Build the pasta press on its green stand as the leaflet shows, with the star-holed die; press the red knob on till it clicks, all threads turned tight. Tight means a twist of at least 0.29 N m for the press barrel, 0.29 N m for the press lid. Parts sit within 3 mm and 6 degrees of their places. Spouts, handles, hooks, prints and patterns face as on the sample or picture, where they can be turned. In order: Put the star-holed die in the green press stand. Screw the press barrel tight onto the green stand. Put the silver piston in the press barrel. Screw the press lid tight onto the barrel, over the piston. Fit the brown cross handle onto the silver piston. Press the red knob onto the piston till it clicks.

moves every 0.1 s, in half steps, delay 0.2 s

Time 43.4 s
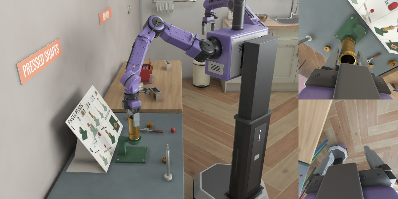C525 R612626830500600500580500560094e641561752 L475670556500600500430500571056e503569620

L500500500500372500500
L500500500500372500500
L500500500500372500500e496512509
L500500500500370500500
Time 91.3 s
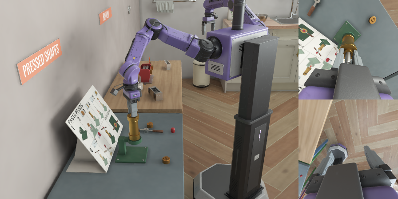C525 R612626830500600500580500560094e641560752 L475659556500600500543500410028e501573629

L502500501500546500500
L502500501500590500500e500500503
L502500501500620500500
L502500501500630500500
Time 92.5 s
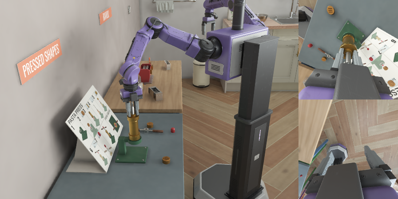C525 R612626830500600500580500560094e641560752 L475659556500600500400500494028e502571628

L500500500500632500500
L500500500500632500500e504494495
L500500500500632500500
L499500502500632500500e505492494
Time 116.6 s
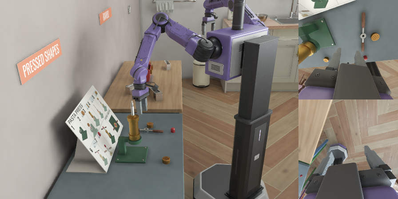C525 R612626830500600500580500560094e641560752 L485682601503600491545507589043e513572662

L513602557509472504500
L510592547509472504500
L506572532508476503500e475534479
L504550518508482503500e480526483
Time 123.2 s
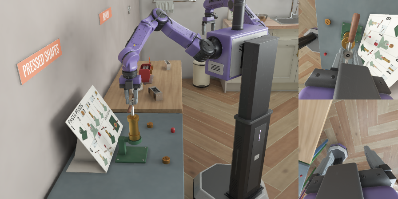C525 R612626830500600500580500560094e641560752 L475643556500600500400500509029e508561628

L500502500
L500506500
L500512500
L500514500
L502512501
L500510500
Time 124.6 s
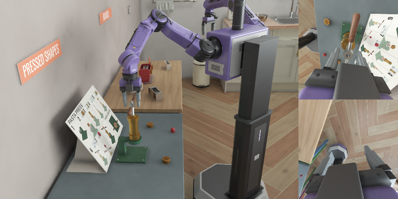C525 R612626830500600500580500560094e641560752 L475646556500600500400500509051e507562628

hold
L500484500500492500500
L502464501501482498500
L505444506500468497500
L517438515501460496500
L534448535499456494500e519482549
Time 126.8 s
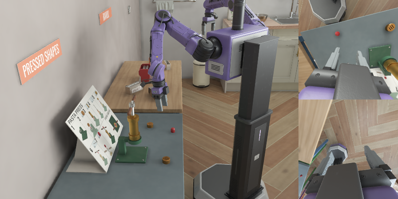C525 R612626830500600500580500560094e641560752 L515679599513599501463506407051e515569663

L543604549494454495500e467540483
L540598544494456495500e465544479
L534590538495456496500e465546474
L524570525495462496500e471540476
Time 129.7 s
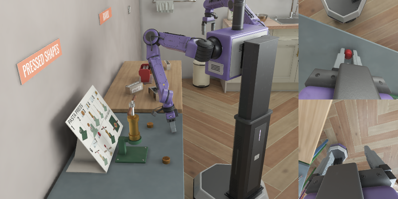C525 R612626830500600500580500560094e641560752 L526712610517598501506500400024e503589655

L472396467500524500500e540428527
L462388457500526500500e543432529
L455384450500526500500e543440526
L454382448500526500500e542450524
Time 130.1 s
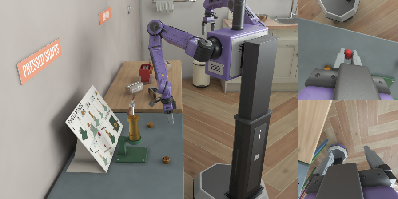C525 R612626830500600500580500560094e641560752 L522695606516599499492500400024e509577660

L452382447500526500500e537458520
L452382447500526500500e533466517
L452382447500526500500
L452384447498524499500
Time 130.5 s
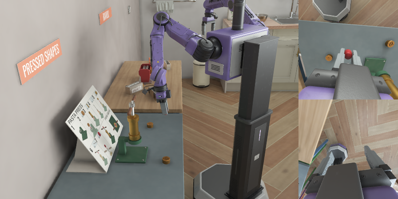C525 R612626830500600500580500560094e641560752 L512672595515599497474501403024e516568663

L452382447498526499500e516474495
L452382447498526499500e511476488
L450386443498526499500e504476481
L447392441498526499500e497476468
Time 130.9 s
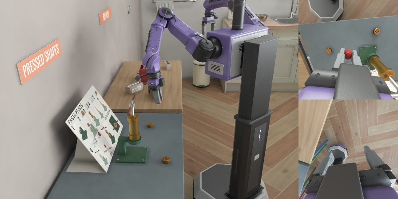C525 R612626830500600500580500560094e641560752 L505654587514599494461500408024e519563663

L438408429498526499500e482480450
L428426422498526499500e472486434
L419444411498526499500e461494419
L414456404498526499500e458500409
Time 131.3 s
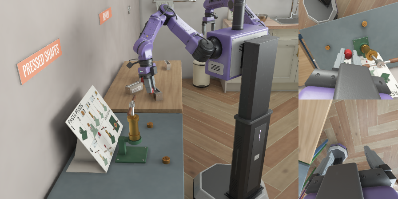C525 R612626830500600500580500560094e641560752 L493635574514599491446500416024e517559655

L416466408500526500500e461506409
L425476417500524500500
L445490440499522502500
L466502462497518500500
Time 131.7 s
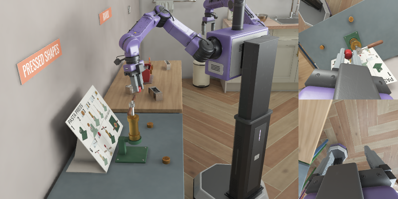C525 R612626830500600500580500560094e641561752 L480630560514599490435501424024e510560639

L485506484
hold
hold
hold
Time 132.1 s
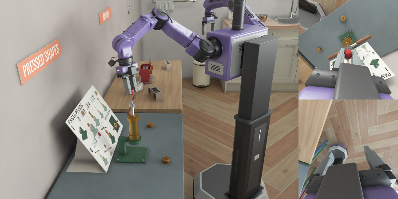C525 R612626830500600500580500560094e641561752 L475630555513598488429500429024e509561634

hold
L500506500
L500514500
L500524500
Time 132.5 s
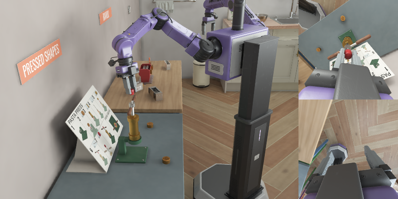C525 R612626830500600500580500560094e641561752 L475630555512598488429500429024e508561634

L500528500
L500530500
L500530500
L500528500
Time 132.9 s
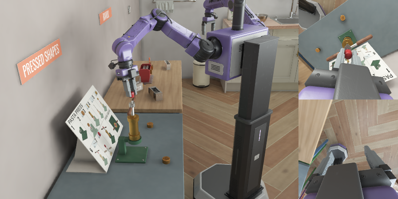C525 R612626830500600500580500560094e641561752 L475635555513598488429500429024e507562634

L500522500
L500516500
L500510500
hold
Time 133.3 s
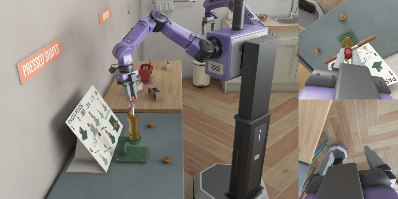C525 R612626830500600500580500560094e641561752 L475639555513598488429500429024e507564634

hold
hold
L500504500
L500512500
L500520500
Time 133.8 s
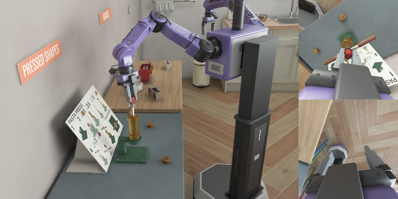C525 R612626830500600500580500560094e641561752 L475640555513598488429500429024e506564634

L500524500
L500528500e492514501
L500532500e490516500
L498534499
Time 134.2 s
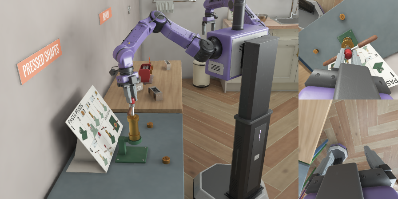C525 R612626831500600500580500560094e641560752 L475641555512598487429499429024e506565633

hold
L497530498
L497522498
L497510498
L497498498
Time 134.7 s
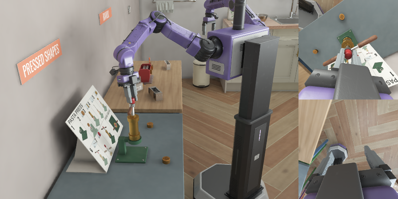C525 R613626831500600500580500560094e641560752 L476641556512598487429499430024e505566634

L500490497
L501482498
hold
hold
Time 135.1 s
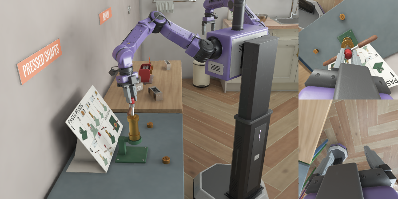C525 R611626830500600500580500560094e641561752 L475641555513598488429501429024e506565634

L502494501
hold
hold
hold
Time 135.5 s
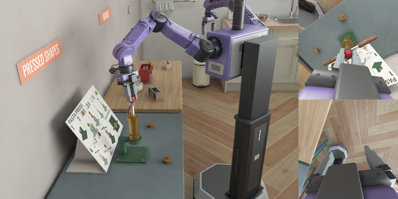C525 R612626830500600500580500560094e641560752 L475639555512598488429500429024e506564634

hold
L502500501
L502504501
L500508500
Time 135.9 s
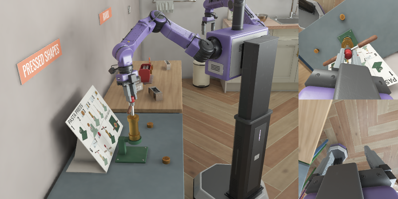C525 R612626830500600500580500560094e641560752 L475639555513598488429500429024e506564634

L500508500
L500508500
L502506501500500500536
hold
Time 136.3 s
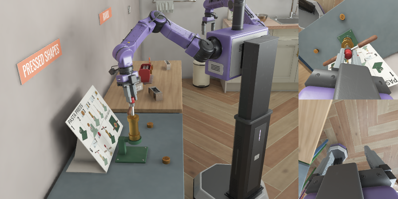C525 R612626830500600500580500560094e641560752 L475641555513598488429500429024e506565634

hold
hold
L500498500
L500484500
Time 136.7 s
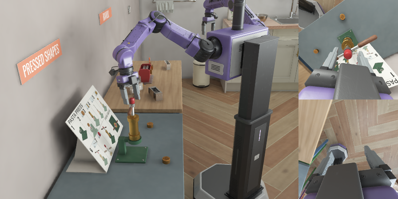C525 R612626830500600500580500560094e641560752 L475641555513598488429500429060e506565634

L498464499
L493444490
L485432479e505488479
L468432456e497496453
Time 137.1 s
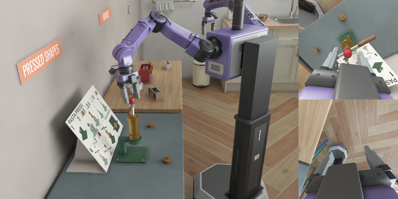C525 R612626830500600500580500560094e641560752 L475638555513598488429500429060e507563633

L450440436e491508424
L435450417
L432456410
L439462420
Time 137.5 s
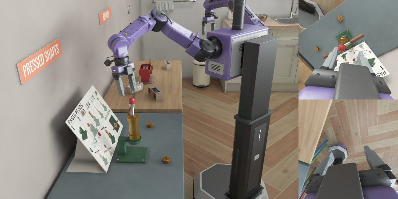C525 R612626830500600500580500560094e641560752 L469626547513598488429501429060e506563621

L453470436
L473482463
L487492483
hold
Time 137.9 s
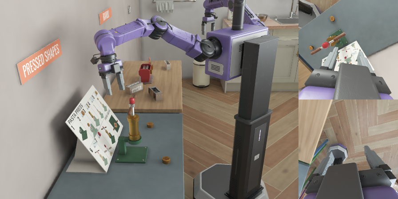C525 R612626830500600500580500560094e641561752 L458619533513598488429501429060e507569602

hold
hold
hold
hold
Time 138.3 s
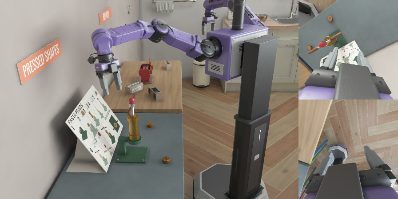C525 R612626830500600500580500560094e641560752 L458619533513598488429500429060e507569602

hold
hold
hold
hold
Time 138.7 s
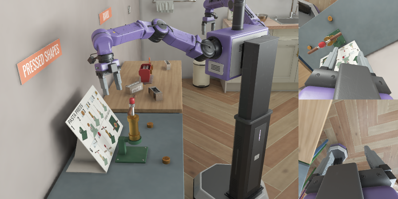C525 R612626830500600500580500560094e641560752 L458619533513598488429500429060e507569602

L500500500
hold
hold
hold
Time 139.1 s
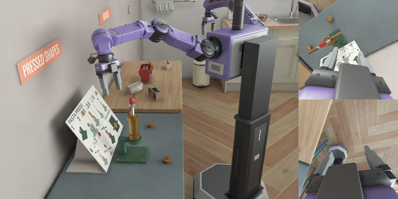C525 R612626830500600500580500560094e641560752 L458619533513598488429500429060e507569602

hold
hold
hold
hold
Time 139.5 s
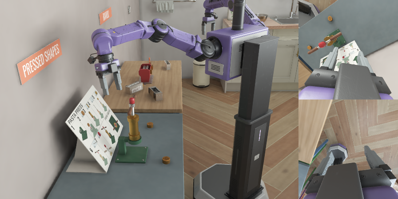C525 R612626830500600500580500560094e641560752 L458619533513598488429500429060e507569602

done
